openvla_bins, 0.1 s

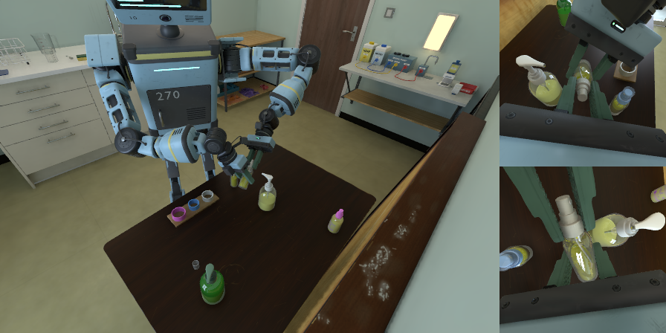R -10 51 899, 51 66 56, 69 7 -72, 33. L 6 -6 909, -35 90 -25, -83 -17 54, 22. Base. Camera 1545, 4 -76 -65

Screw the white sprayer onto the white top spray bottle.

128 128 128 128 128 128 59 128 128 128 114 165 118 33 128 128 128
